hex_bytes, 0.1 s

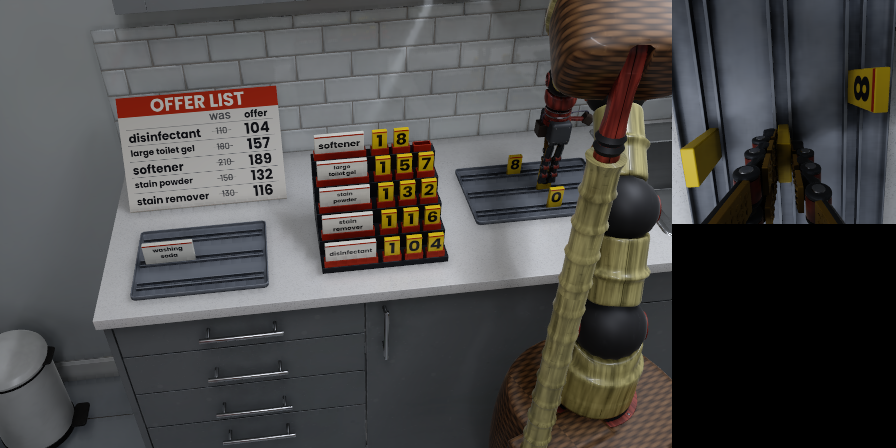R 520 1087 1522, 0 100 1, -10 -1 99, 11. Base. Camera 1142, -2 63 78, 100 3 0

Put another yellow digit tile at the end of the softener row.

7FF8087C3800800800FFC800800800
